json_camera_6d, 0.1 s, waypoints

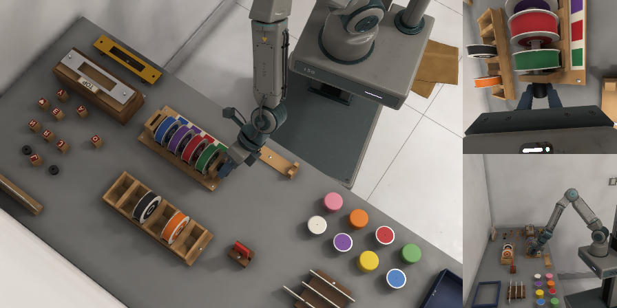R -15 44 1473, -47 60 65, 49 -43 76, 27. Camera 1437, 1 -38 -93
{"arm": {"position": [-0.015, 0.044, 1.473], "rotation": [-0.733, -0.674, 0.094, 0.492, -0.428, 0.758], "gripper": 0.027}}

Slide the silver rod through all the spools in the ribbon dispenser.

{"arm": {"position": [-0.019, 0.041, 1.473], "rotation": [-0.730, -0.677, 0.089, 0.490, -0.429, 0.759], "gripper": 0.044}}
